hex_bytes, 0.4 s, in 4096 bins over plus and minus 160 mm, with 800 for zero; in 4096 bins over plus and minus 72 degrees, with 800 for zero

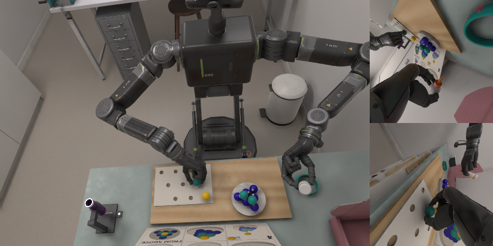R -66 896 341, 2 82 -57, 100 0 5, 14, tips 15 25 124, 16 65 125, 7 43 68, -10 40 61, -21 40 55. L 268 767 270, 1 -10 -100, 91 -41 4, 27, tips 15 -24 124, 23 -66 126, 7 -66 125, -10 -42 59, -21 -41 54. Base. Camera 930, -10 82 56, 99 13 0

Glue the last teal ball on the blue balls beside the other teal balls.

75B80C719800800800FF18008008008008008008018017DC80280D7E27F88007DC800800800800800800DF7800800800800800800800800800800800800800800800800800800
